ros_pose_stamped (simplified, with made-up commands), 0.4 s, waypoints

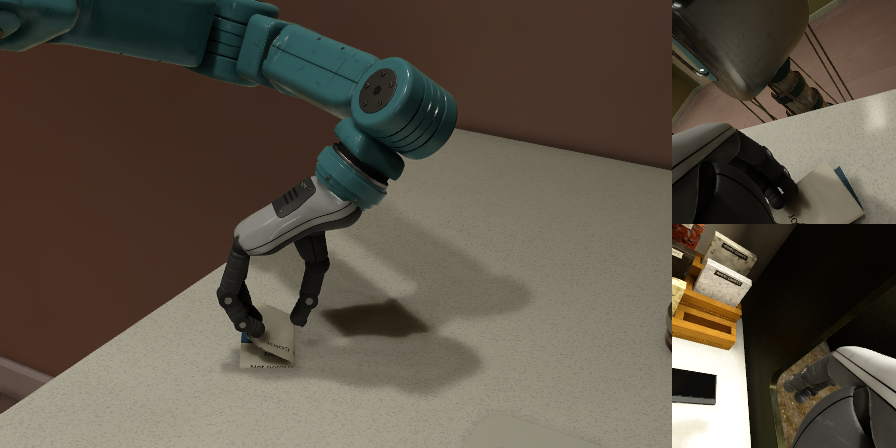R 483 52 214, 0 0 -100, 100 0 0, 96, tips 15 -12 123, 21 106 124, 4 106 125. L 166 468 38, 0 0 -100, 17 99 0, 25, tips 15 -28 124, 21 -67 125, 4 -68 125. Camera 855 221 470, -83 36 -42, 39 92 3
right_pose: {position: {x: 0.4833, y: 0.0520, z: 0.2137}, orientation: {x: 0.707, y: 0.707, z: 0.000, w: 0.000}}
right_gripper: {position: 0.0960}
right_thumb: {thumb_x: 0.0150, thumb_y: -0.0120, thumb_z: 0.1231}
right_index: {index_x: 0.0212, index_y: 0.1056, index_z: 0.1243}
right_middle: {middle_x: 0.0040, middle_y: 0.1063, middle_z: 0.1253}
left_pose: {position: {x: 0.1658, y: 0.4682, z: 0.0384}, orientation: {x: -0.084, y: -0.996, z: -0.002, w: 0.002}}
left_gripper: {position: 0.0245}
left_thumb: {thumb_x: 0.0152, thumb_y: -0.0278, thumb_z: 0.1242}
left_index: {index_x: 0.0212, index_y: -0.0670, index_z: 0.1251}
left_middle: {middle_x: 0.0042, middle_y: -0.0677, middle_z: 0.1251}

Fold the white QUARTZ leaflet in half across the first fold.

right_pose: {position: {x: 0.4833, y: 0.0521, z: 0.2136}, orientation: {x: 0.707, y: 0.707, z: 0.000, w: 0.000}}
left_pose: {position: {x: 0.1650, y: 0.4643, z: 0.0153}, orientation: {x: -0.084, y: -0.996, z: -0.001, w: 0.002}}
left_gripper: {position: 0.0254}
left_thumb: {thumb_x: 0.0152, thumb_y: -0.0267, thumb_z: 0.1242}
left_index: {index_x: 0.0211, index_y: -0.0676, index_z: 0.1251}
left_middle: {middle_x: 0.0042, middle_y: -0.0682, middle_z: 0.1251}
